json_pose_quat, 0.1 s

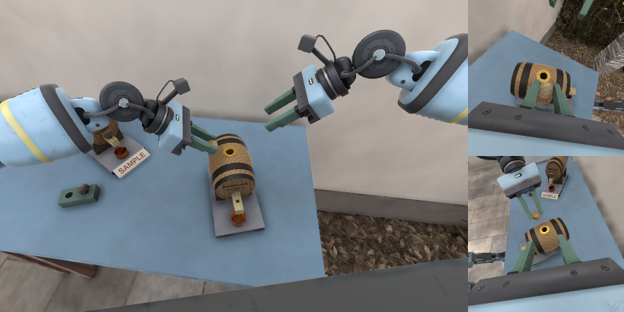R 519 -135 290, 16 72 -68, 98 -20 1, 46. L 521 4 220, 3 -73 -68, -100 -4 0, 27. Base. Camera 169 -9 592, 63 -8 -77, -12 -99 0
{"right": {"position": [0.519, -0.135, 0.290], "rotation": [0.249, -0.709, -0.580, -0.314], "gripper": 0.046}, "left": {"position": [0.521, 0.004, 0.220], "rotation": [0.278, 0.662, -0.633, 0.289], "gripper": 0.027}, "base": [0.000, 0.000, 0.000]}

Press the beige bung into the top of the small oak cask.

{"left": {"position": [0.521, 0.005, 0.220], "gripper": 0.000}}
